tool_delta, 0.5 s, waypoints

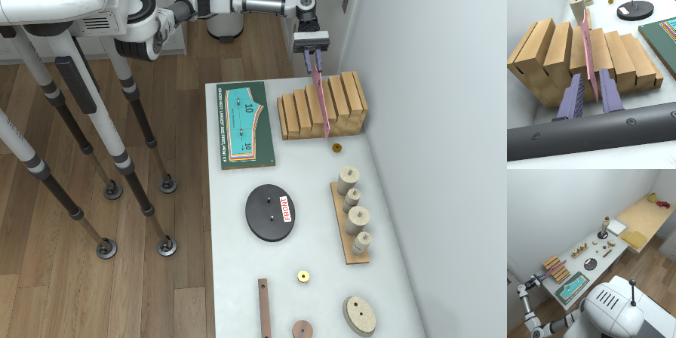R 197 909 926, 9 28 -96, -100 0 -9, 22. Base. Camera 1010, 1 85 52, 100 -1 0

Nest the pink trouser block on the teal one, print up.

R500500500500500500478 B500500500
